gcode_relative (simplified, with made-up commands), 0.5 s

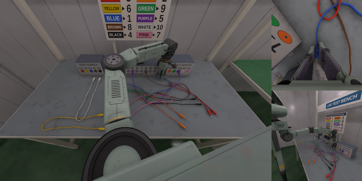R 684 -386 18, 0 0 -100, -66 76 0, 11. Base. Head -18 52. Camera 227 -23 527, 59 -19 -79, -31 -95 0

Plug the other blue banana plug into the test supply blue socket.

G91 G1 X-14.0 Y-7.8 Z33.3 A0.0 B0.0 C0.0 S0.0
